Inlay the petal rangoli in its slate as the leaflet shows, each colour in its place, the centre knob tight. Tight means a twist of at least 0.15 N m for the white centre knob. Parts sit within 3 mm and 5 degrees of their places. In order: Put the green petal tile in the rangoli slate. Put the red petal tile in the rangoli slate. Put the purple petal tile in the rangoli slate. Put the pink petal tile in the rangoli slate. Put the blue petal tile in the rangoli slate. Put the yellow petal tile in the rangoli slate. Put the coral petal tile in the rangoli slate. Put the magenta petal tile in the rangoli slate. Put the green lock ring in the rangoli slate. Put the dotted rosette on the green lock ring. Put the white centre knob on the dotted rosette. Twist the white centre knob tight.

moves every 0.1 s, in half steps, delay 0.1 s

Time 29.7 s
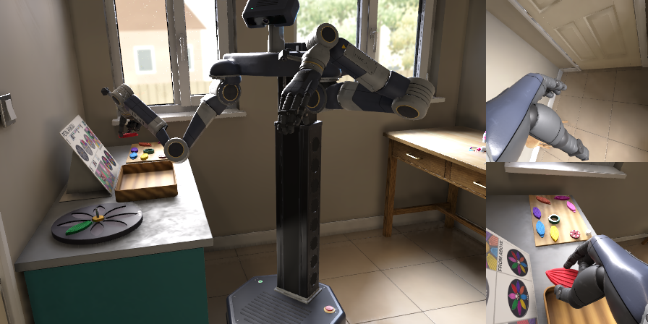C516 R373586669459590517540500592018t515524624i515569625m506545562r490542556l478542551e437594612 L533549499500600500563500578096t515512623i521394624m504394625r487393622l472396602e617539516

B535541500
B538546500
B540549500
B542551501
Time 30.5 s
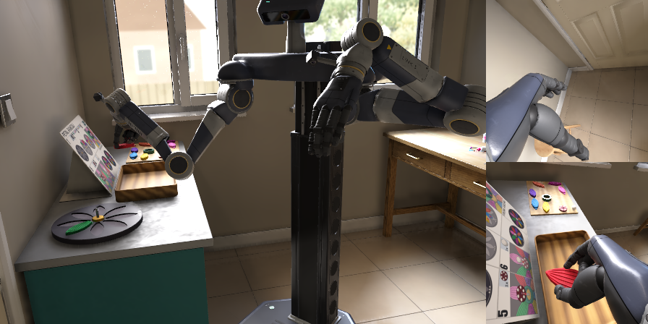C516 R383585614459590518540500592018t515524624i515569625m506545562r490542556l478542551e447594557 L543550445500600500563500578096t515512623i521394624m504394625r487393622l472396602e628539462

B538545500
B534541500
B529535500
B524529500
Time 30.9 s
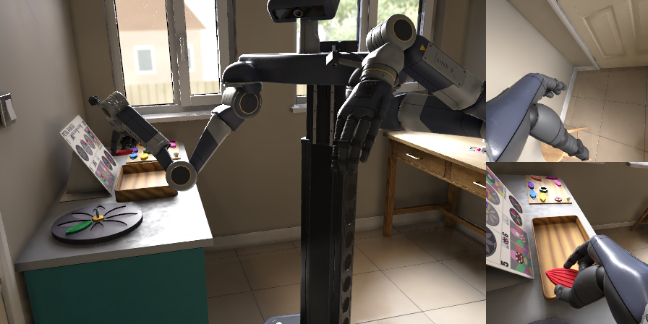C516 R388585590459590518540500592018t515524624i515569625m506545562r490542556l478542551e452594534 L549550420500600500563500578096t515512623i521394624m504394625r487393622l472396602e633539439

B519522500
B513516500
B506508500
hold
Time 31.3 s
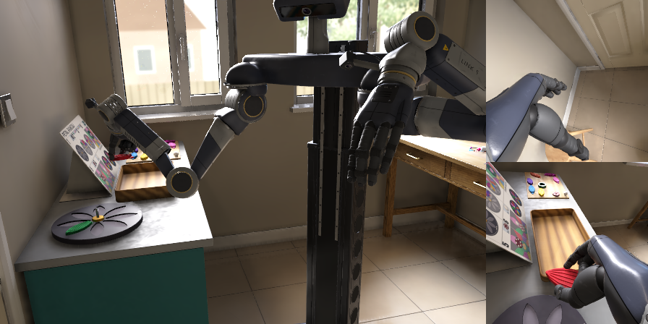C516 R391585578459590518540500592018t515524624i515569625m506545562r490542556l478542551e454594525 L551550409500600500563500578096t515512623i521394624m504394625r487393622l472396602e635539429

hold
hold
hold
hold
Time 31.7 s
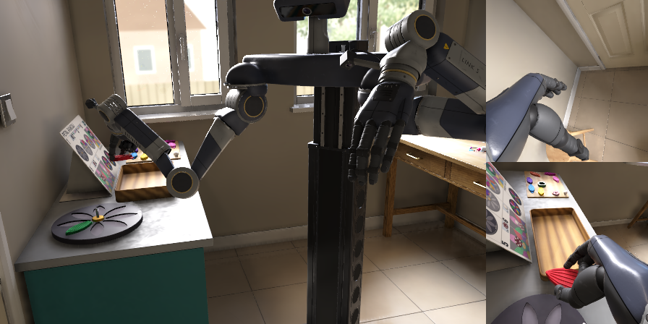C516 R390586580459590517540500592018t515524624i515569625m506545562r490542556l478542551e454594525 L551549410500600500563500578096t515512623i521394624m504394625r487393622l472396602e635539430

R502498498
hold
hold
R494508497e500494488
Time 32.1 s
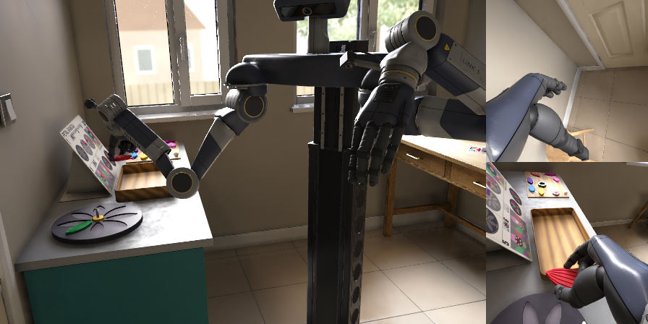C516 R390585579459590518540500592018t515524624i515569625m506545562r490542556l478542551e454594525 L551550409500600500563500578096t515512623i521394624m504394625r487393622l472396602e635539429

R483518490500502500500e501490478
R465536478500504498500e500490482
R450552468500504498500
R437568462498506498500
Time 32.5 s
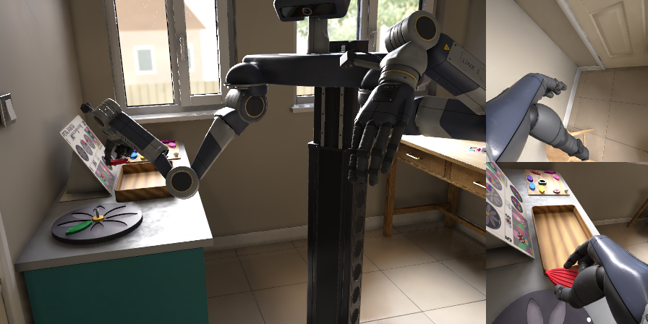C516 R385591575461590518541500591018t515524624i515569625m506545562r490542556l478542551e454592522 L551550409500600500563500578096t515512623i521394624m504394625r487393622l472396602e635539429

R430576459498508496500
R428580457498506496500
R432582456498506498500
R441576463498506498500
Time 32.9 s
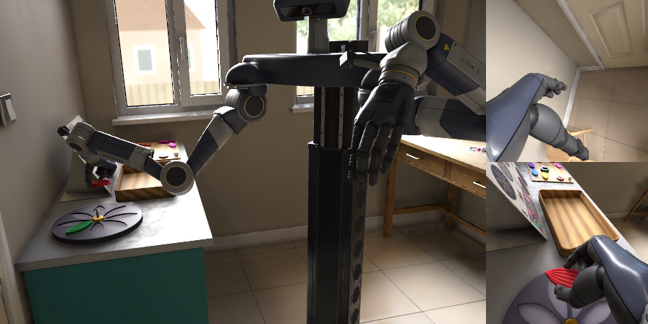C516 R369609566464591519546499589018t515524624i515569625m506545562r490542556l478542551e448586522 L551550409500600500563500578096t515512623i521394624m504394625r487393622l472396602e635539429

R452566472498504498500
R470548484498502500500
R485530492
R496514497
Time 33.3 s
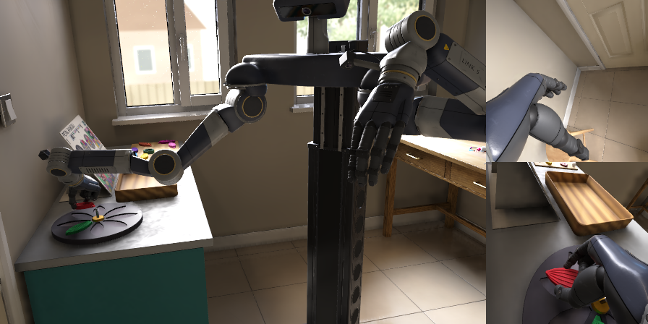C516 R360622560466592520549499587018t515524624i515569625m506545562r490542556l478542551e442580525 L550550409500600500563500578096t515512623i521394624m504394625r487393622l472396602e635539430

hold
R502498502
hold
hold
hold
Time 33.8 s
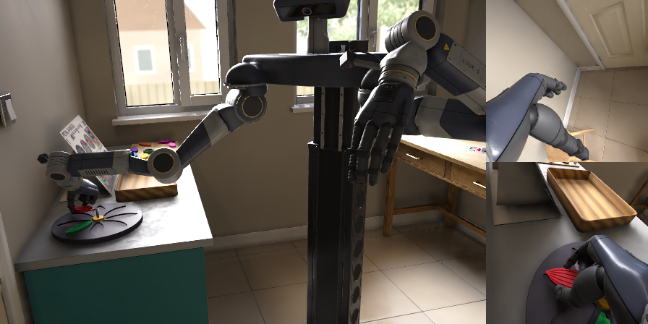C516 R360623560465592519549500587018t515524624i515569625m506545562r490542556l478542551e442580525 L551550409500600500563500578096t515512623i521394624m504394625r487393622l472396602e635539429

R502498502
hold
R502498502
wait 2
R502506500
R500512500
R500512500500500498500
R500508502
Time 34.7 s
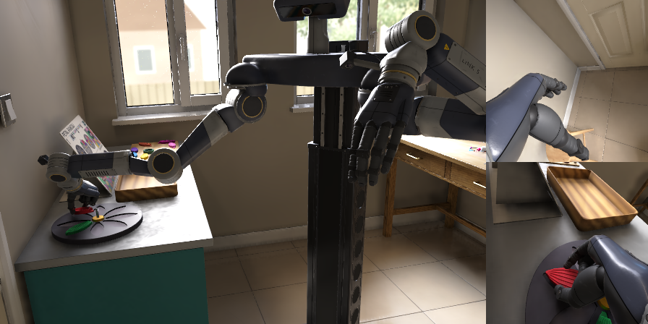C516 R360625560466592519549500587018t515524624i515569625m506545562r490542556l478542551e442580526 L551550409500600500563500578096t515512623i521394624m504394625r487393622l472396602e635539429

R499504504
R495500505
R495498505500500502500
R499500504501500506500
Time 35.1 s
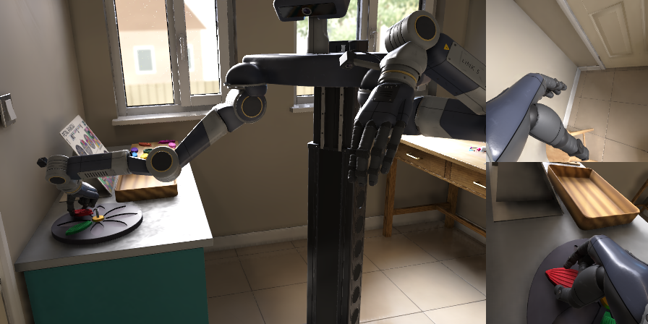C516 R358626560466592519549500587018t515524624i515569625m506545562r490542556l478542551e441579527 L551550409500600500563500578096t515512623i521394624m504394625r487393622l472396602e635539429

R502502502505500511500
R504504499508500515500
R504506499508500517500
R504508499508500515500t502511498i502489498r500501499
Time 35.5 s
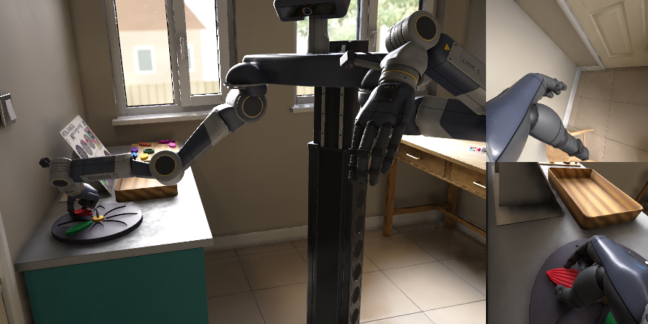C516 R358626560458588523549500587018t514524624i515569625m506545562r490542556l478542551e445585525 L551550409500600500563500578096t515512623i521394624m504394625r487393622l472396602e635539429

R504504499505500509500t501504499i501496499r500501500
Rt500499500i500501500r500499500
Rt499498500i499502500r500499500
R502500502t500496500i500503500
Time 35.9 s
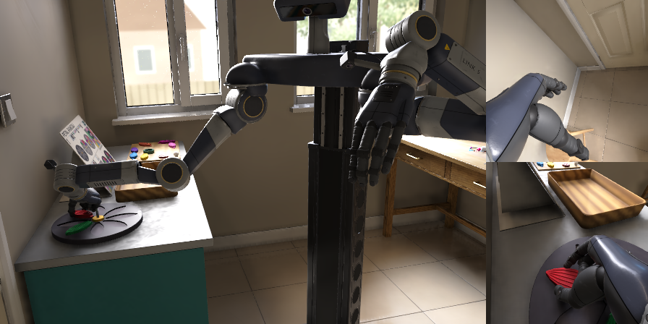C516 R359627560453584526549500587020t515523624i515571625m506545562r490542556l478542551e447587525 L551550409500600500563500578096t515512623i521394624m504394625r487393622l472396602e635539429

Rt500495500i500504500
Rt500493500i500507500m500499505r500499502l500499501
Rt500493500i500507500m500499506r500499506l500498505
Rt500494500i500506500m500501507r500499505l500499504
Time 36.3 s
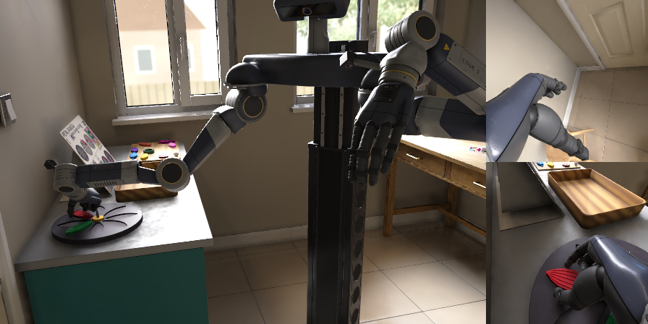C516 R359627560453584526549500587028t515517624i515576625m506544565r490541557l478541552e447587524 L551550409500600500563500578096t515512623i521394624m504394625r487393622l472396602e635539429

R500494502i500504500m500500506l500499503
R500482502m500500505r500500502l500500502
R506462503500502500500t500501500i500499500m500499504r500500502
R515440506500504500500t500503500i500498500r500500502l501500502
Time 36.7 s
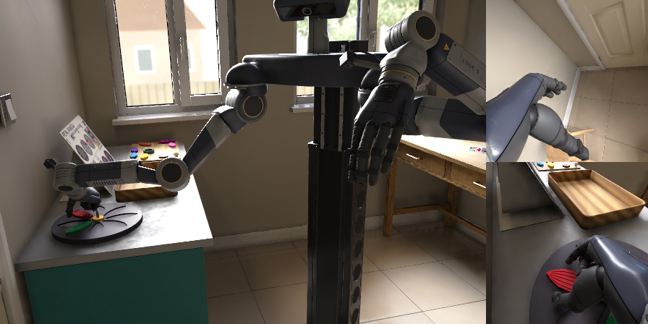C516 R359625560453585526549500587035t515513624i515581625m506544573r490540562l478540556e447587524 L550550409500600500563500578096t515512623i521394624m504394625r487393622l472396602e635539429

R532424514500506500500t500499500i500501500r500500502e510500481
R553418521500510500500r500500502l500500502
R568420530500516498500t500498500r500500502
R577424534499518496500l500500501
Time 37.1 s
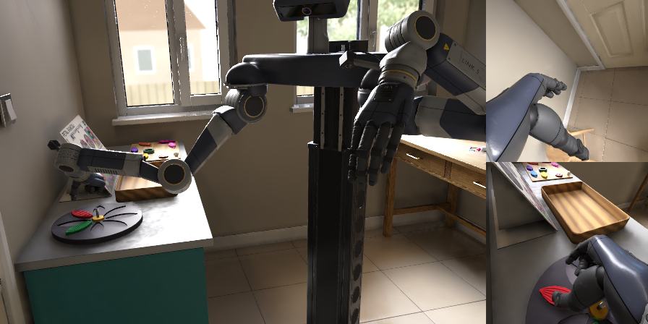C516 R368608563455585528554500584035t515512624i515581625m506543574r490540565l478540559e451588520 L551550409500600500563500578096t515512623i521394624m504394625r487393622l472396602e635539429

R579428536498518498500
R581430538498520498500e511494476
R579438534499518496500e509480459
R570448529499516496500e507476457
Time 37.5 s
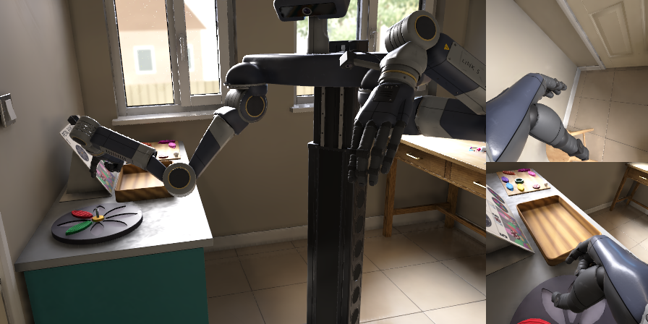C516 R385593571460586533565501576035t515512624i515581625m506543574r490540566l478540559e453587515 L551549410500600500563500578096t515512623i521394624m504394625r487393622l472396602e635539429

R555460523500514498500e504478467
R537474517500510498500e501482478
R520488512502506498500e500488488
R507496507
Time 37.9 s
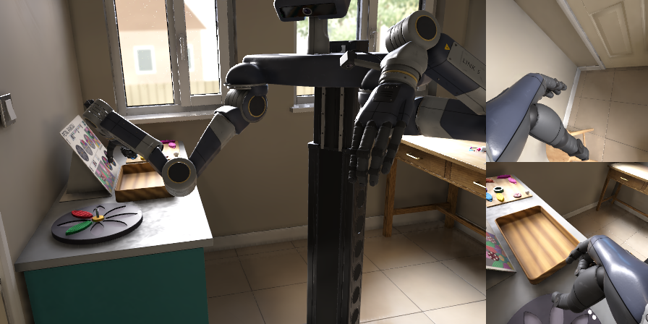C516 R396585575464587535571501571035t515512624i515581625m506543574r490540566l478540559e454584510 L551550409500600500563500578096t515512623i521394624m504394625r487393622l472396602e635539429

hold
hold
hold
B499499500
B496496501
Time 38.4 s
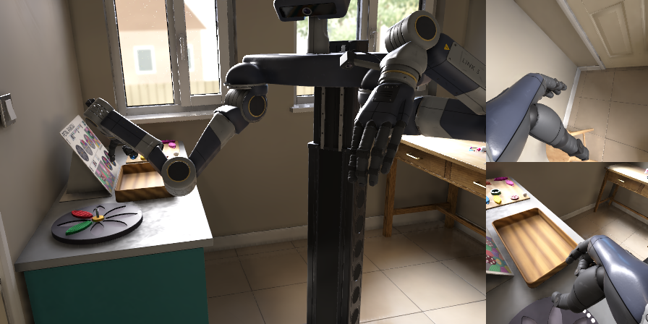C516 R396585576465586536571500570035t515512624i515581625m506543574r490540566l478540559e454584510 L551550409500600500563500578096t515512623i521394624m504394625r487393622l472396602e635539430

B491491502
B487487503
B482482504
B478478504
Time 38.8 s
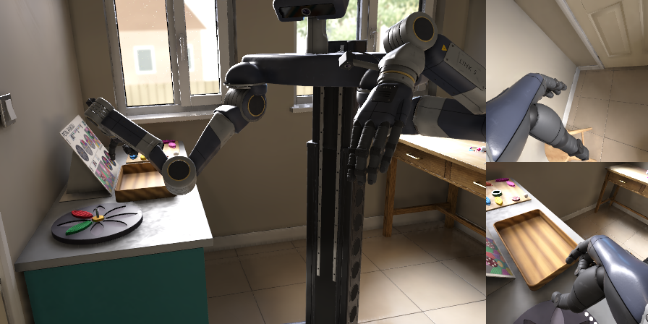C516 R395585580465586536571500571035t515512624i515581625m506543574r490540566l478540559e453584517 L551550415500600500562500578096t515512623i521394624m504394625r487393622l472396602e635539438

B474474505
B470470506
B466466507
B463463508
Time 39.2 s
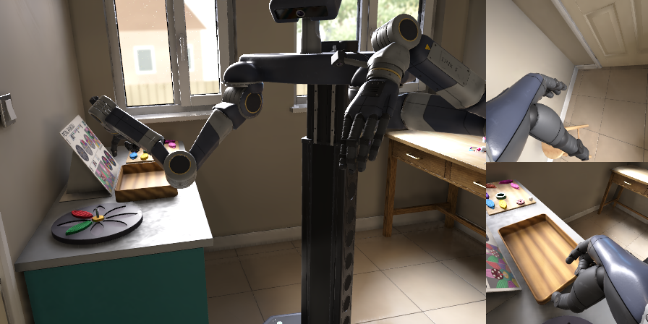C516 R393585595464586535570500572035t515512624i515581625m506543574r490540566l478540559e452584533 L551550432500600500561500579096t515512623i521394624m504394625r487393622l472396602e635539458

B461460508
B458457509
B455455509
B453453510
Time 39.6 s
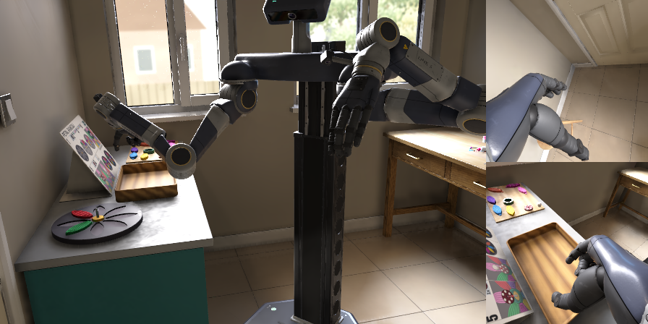C516 R388585616463586534568500574035t515512624i515581625m506543574r490540566l478540559e449584557 L551550457500600500559500581096t515512623i521394624m504394625r487393622l472396602e634539486

L501498504 B452451510
B450450510
B449449510
B449448511
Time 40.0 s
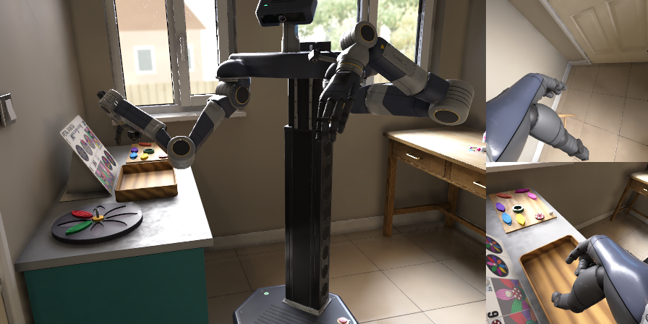C516 R382585641462586533565500576035t515512624i515581625m506543574r490540566l478540559e444584584 L550550488500600500557500582096t515512623i521394624m504394625r487393622l472396602e631539519

B450448511
B450449511
B450450510
B451451510
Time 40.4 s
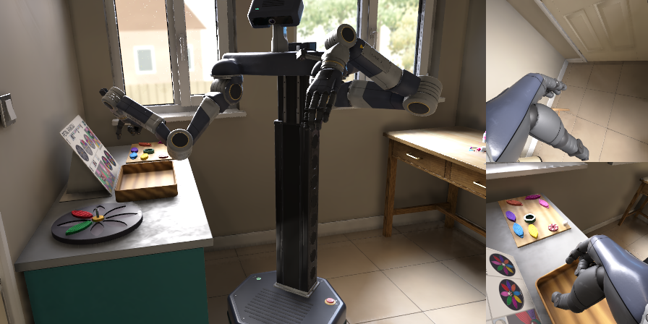C516 R375585667461586532563500578035t515512624i515581625m506543574r490540566l478540559e439584612 L547550519500600500554500584096t515512623i521394624m504394625r487393622l472396602e628539553

B453453510
B455455509
B458457509
B460459508
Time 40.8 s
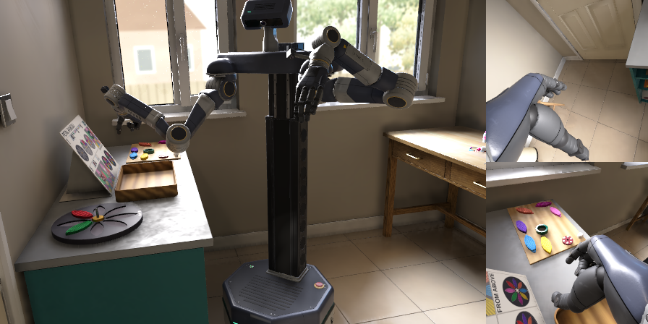C516 R368585691460586531561500579035t515512624i515581625m506543574r490540566l478540559e434584636 L544549548500600500551500586096t515512623i521394624m504394625r487393622l472396602e624539583

B463463508
B466466507
B470470506
B474474505
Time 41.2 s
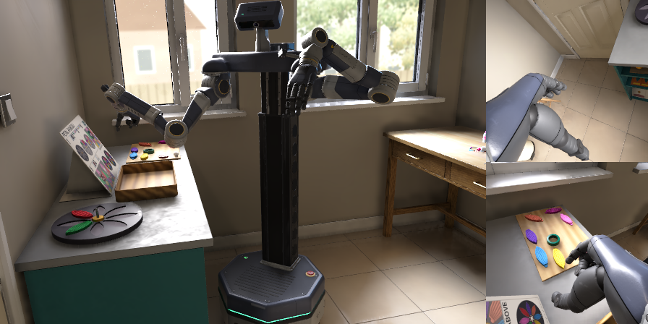C516 R361585709459586530559500581035t515512624i515581625m506543574r490540566l478540559e429584655 L541549570500600500549500587096t515512623i521394624m504394625r487393622l472396602e621539606

B478478505
B482482504
B486486503
B491491502
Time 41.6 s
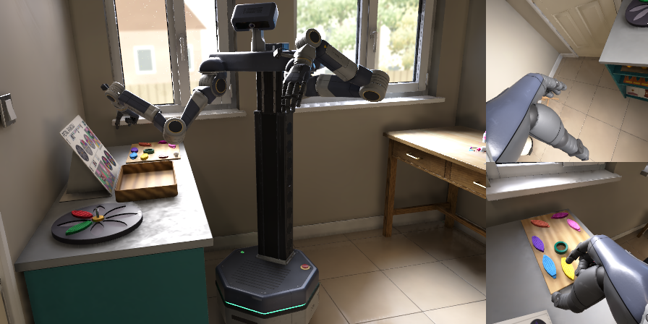C516 R358585719459587529558500582035t515512624i515581625m506543574r490540566l478540559e426584665 L539549583500600500548500588096t515512623i521394624m504394625r487393622l472396602e618539618

B496496501
hold
hold
hold
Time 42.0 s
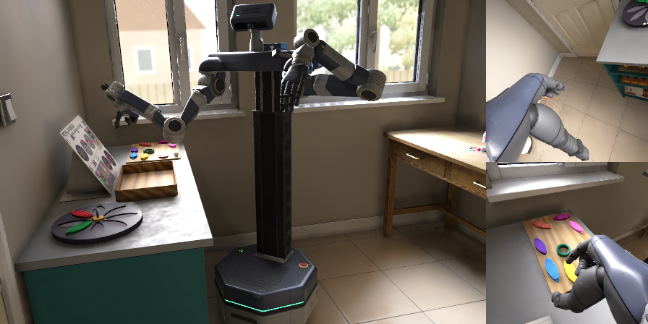C516 R357585720459586529557500582035t515512624i515581625m506543574r490540566l478540559e426584666 L539550584500600500548500588096t515512623i521394624m504394625r487393622l472396602e618539619

hold
hold
hold
hold
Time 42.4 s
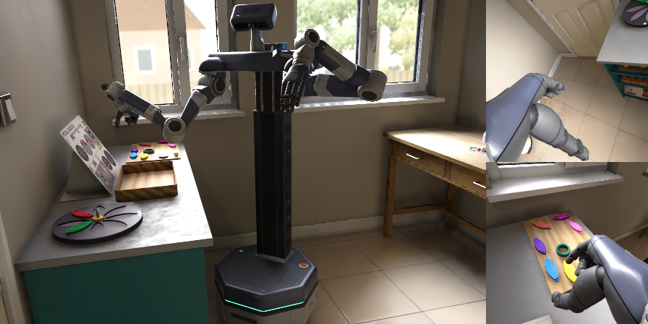C516 R357585720459586529557500582035t515512624i515581625m506543574r490540566l478540559e426584666 L539549585500600500548500588096t515512623i521394624m504394625r487393622l472396602e618539620

R500498502
R501486506e497484490
R500476514500504500500e490468483
R497474541498514498500e470452488
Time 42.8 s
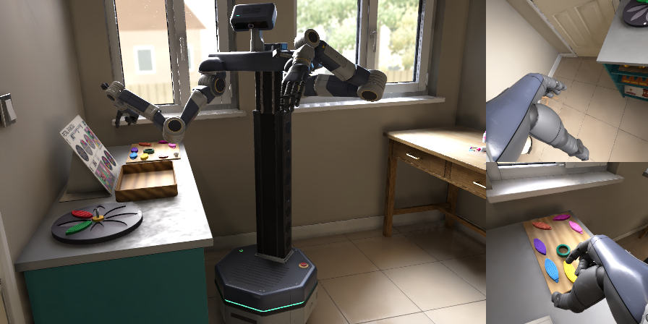C516 R357583721459586529558500582035t515512624i515581625m506543574r490540566l478540559e425580664 L539550584500600500548500588096t515512623i521394624m504394625r487393622l472396602e618539620

R491482572498524496500e450448506
R486504597498532496500e438462534
R486528611496538497500e433478557
R486546613496538499500e436486569
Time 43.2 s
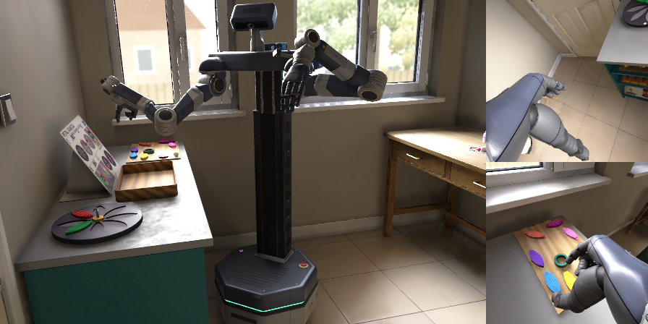C516 R355582738468588535573500568035t515512624i515581625m506543574r490540566l478540559e412572671 L539550584500600500548500588096t515512623i521394624m504394625r487393622l472396602e618539620

R487558606496536499500
R490568598496534499500
R492576592498532498500 L502500502
R490586582498528498500
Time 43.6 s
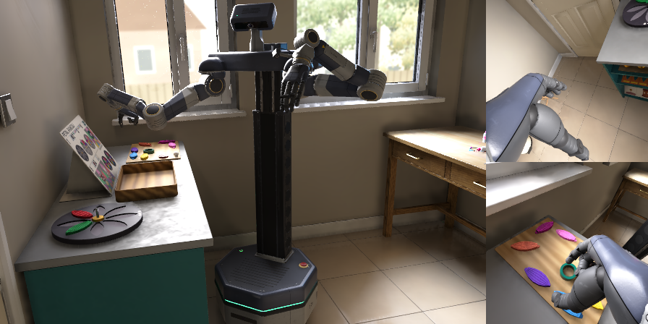C516 R353596760480590539589500546035t515512624i515581625m506543574r490540566l478540559e401570689 L539550585500600500548500588096t515512623i521394624m504394625r487393622l472396602e618539620

R491592572496522501500
R495590553496516501500
R498584534498510500500e492506549
R500562516500506502500
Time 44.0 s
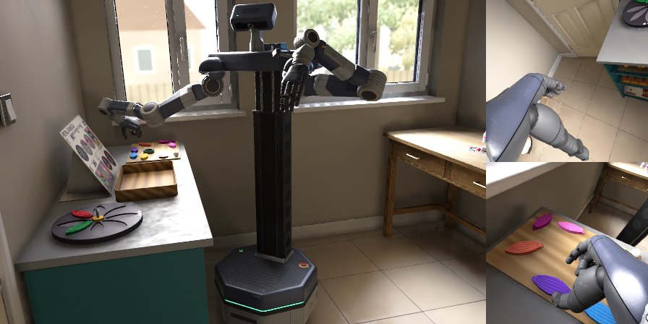C516 R351616774487591540595499531035t515512624i515581625m506543574r490540566l478540559e397571705 L539549585500600500548500588096t515512623i521394624m504394625r487393622l472396602e618539619

R501536506500502502500
R502516502
hold
hold
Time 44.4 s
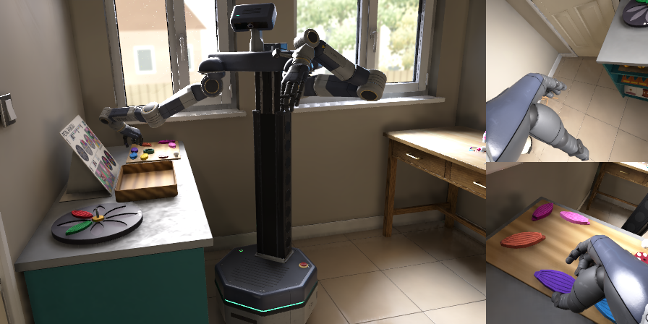C516 R351623776488591541596500529035t515512624i515581625m506543574r490540566l478540559e397572707 L539550585500600500548500588096t515512623i521394624m504394625r487393622l472396602e618539619

hold
R500510500
R498522498498498500500
R500524498
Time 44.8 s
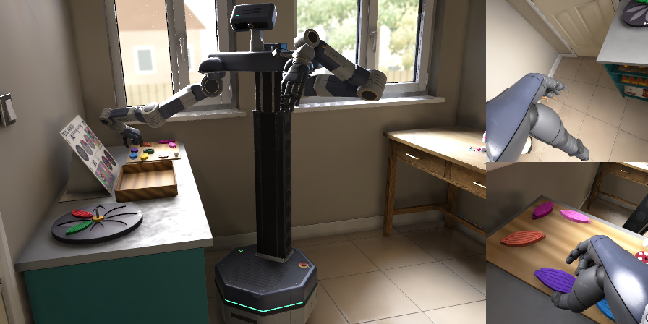C516 R351626775487591540595500530035t515512624i515581625m506543574r490540566l478540559e398573708 L539550585500600500548500588096t515512623i521394624m504394625r487393622l472396602e618539619

R500518500t500505500i500496500
R502512500t500513500i500488500
R502506502i500488500
Rt500510500i500493500
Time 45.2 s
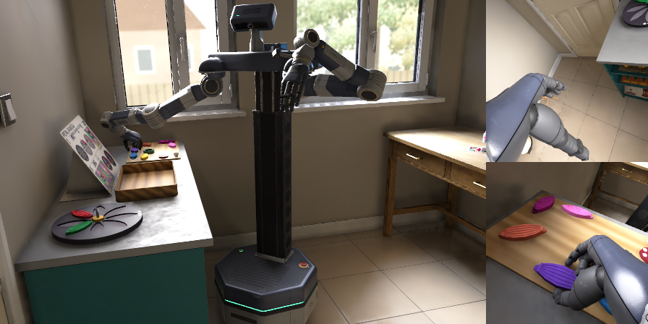C516 R351629775487591540595500530021t515522624i515572625m507543574r490540566l478540559e398574708 L539550585500600500548500588096t515512623i521394624m504394625r487393622l472396602e618539619

R502500502t501501499i501497499m500500499
Rt501506499i502491498m500500497r500500497l501500498
Rt501512497i502485496
R500498500i501487497m500500497r500500497l501500497
R500486500t501515497i501485497m500500497r500500497
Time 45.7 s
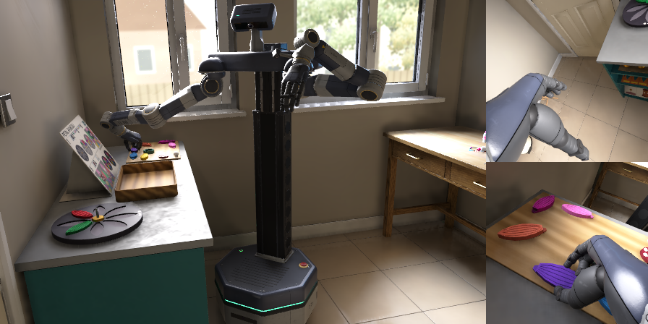C516 R351629775487591540595500530019t515522624i515570625m507543571r490540563l479540557e398574709 L539550585500600500548500588096t515512623i521394624m504394625r487393622l472396602e618539619

R502466500t501515497m500500497l500500498
R507438493500494500500m500500497r500500497l500500498
R514416480500488500500m500500497r500500497l500500498
R523404463500478500500e519500415
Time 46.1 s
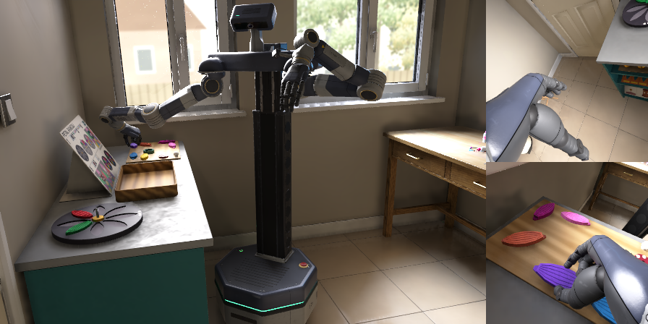C516 R352617773485591539594500535019t515522624i515570625m507544567r491540560l479540554e399573701 L539549585500600500548500588096t515512623i521394624m504394625r487393622l472396602e618539619

R534400447498468498500m500500497r500501498l500501498
R542406434498458498500
R547414423500452498500
R550424415499448496500m500501498r499501498l500501498
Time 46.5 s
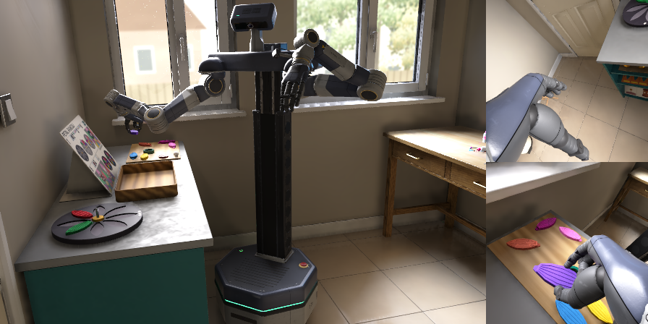C516 R359597758475592531579501561019t515522624i515570625m507544564r491541558l479541552e409576680 L539550585500600500548500588096t515512623i521394624m504394625r487393622l472396602e618539619

R551432411498444496500e574514416
R551440407498440496500
R550446403499440494500r500502499
R548452399499438494500
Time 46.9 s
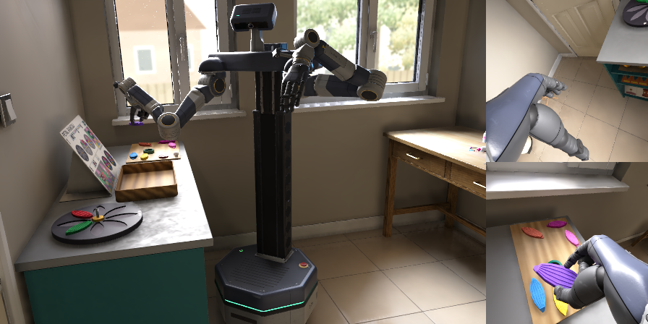C516 R370583737466593517545500589020t515522624i515570625m507545563r490542556l478541551e426580663 L539550585500600500548500588096t515512623i521394624m504394625r487393622l472396602e618539619

R545456397497436494500
R543462398499436494500
R539466398499436494500e580496464
R537470398499436494500e578490466
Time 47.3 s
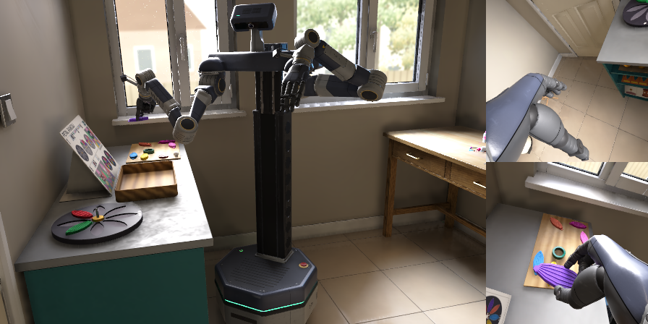C516 R379575713466594499497500600020t515522624i515570625m507545563r490543555l478541551e444581654 L539550585500600500548500588096t515512623i521394624m504394625r487393622l472396602e618539620

R535472397499436496500e573494474
R533478395501436496500e568496483
R531482395501436496500e580478478
R529486395501436496500e582472479
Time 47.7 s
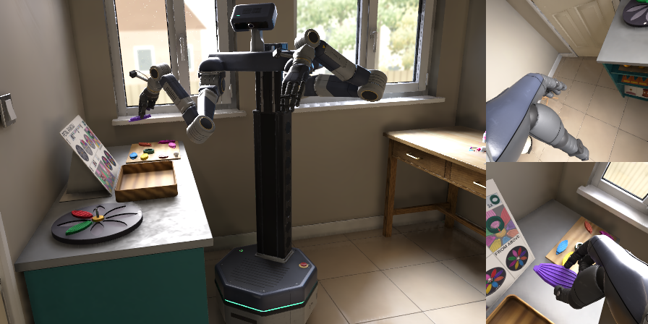C516 R387570689473595485450499587020t515522624i515570625m507545563r490543555l478541551e461578649 L539550585500600500548500588096t515512623i521394624m504394625r487393622l472396602e618539619

R529488395501436496500e567480489
R525494394501436496500e550492500
R521498395501436496500e544494500
R519504395502436498500
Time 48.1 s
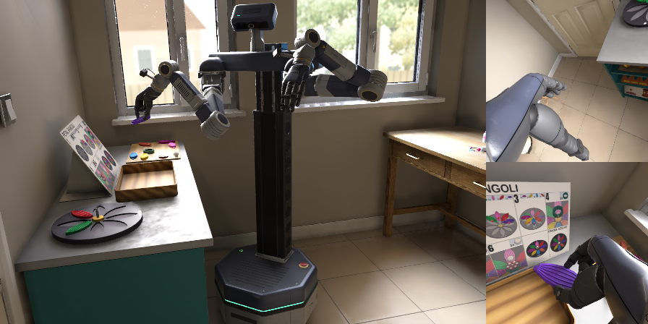C516 R393568665485596477415500553020t515522624i515570625m507545563r490543555l478541551e473576648 L540550584500600500548500588096t515512623i521394624m504394625r487393622l472396602e618539620

R518510393502436498500
R518522391504436498500
R515534393504436499500
R511548410502446500500
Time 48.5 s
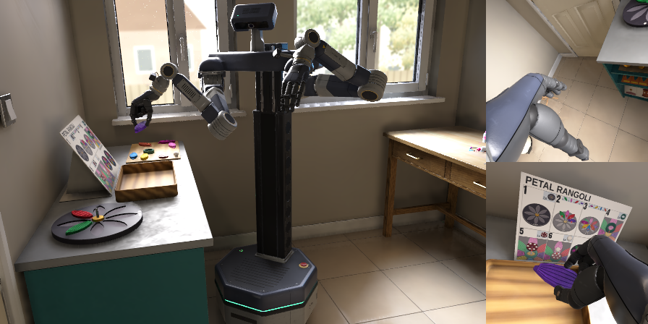C516 R398573640498597476400500507020t515522624i515570625m507545563r490543555l478541551e479577650 L540550584500600500548500588096t515512623i521394624m504394625r487393622l472396602e618539620

R505560433500460500500
R503556461500476500500e513530523
R500540488498490500500t500515496e510522517
R498520500e505512509
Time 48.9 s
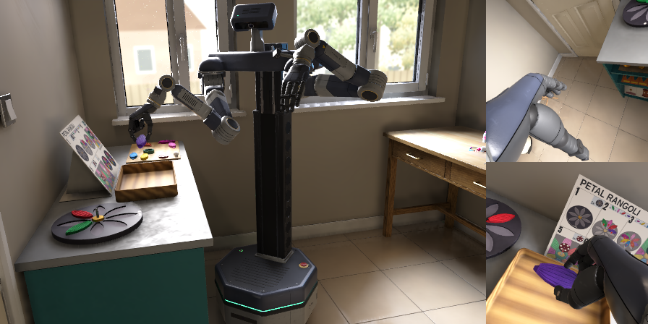C516 R399584630503597477401500486020t515522624i515570625m507545563r490543555l478541551e482583654 L539550584500600500548500588096t515512623i521394624m504394625r487393622l472396602e618539620

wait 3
R499500504
hold
R497502504
hold
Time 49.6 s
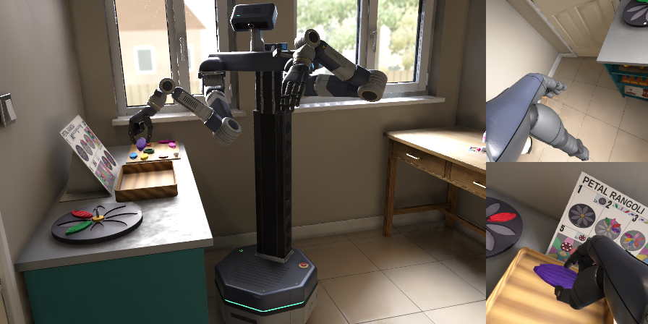C516 R399585630503597476401500486020t514523624i515570625m507545563r490543555l478541551e482584655 L540550584500600500548500588096t515512623i521394624m504394625r487393622l472396602e618539620

R499500504
hold
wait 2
B504506495
B511518487
